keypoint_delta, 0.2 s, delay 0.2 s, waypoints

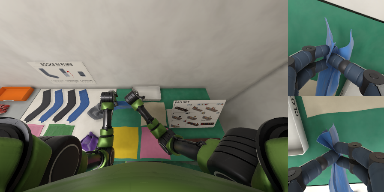R -73 757 401, 1 100 4, -4 4 -100, 0, tips 0 -5 142, 12 6 144, -12 7 144. L -249 756 402, 0 100 5, -21 -5 98, 0, tips 0 -3 142, 12 -17 145, -12 -17 145. Base. Head 0 58. Camera 1729, 0 85 53, 100 0 0

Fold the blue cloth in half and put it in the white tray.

R502492504501501499501501499t500512493i500488495m500489495 L503492504499500500499500500t500488492i500512496m500512496 B500501500 E502501
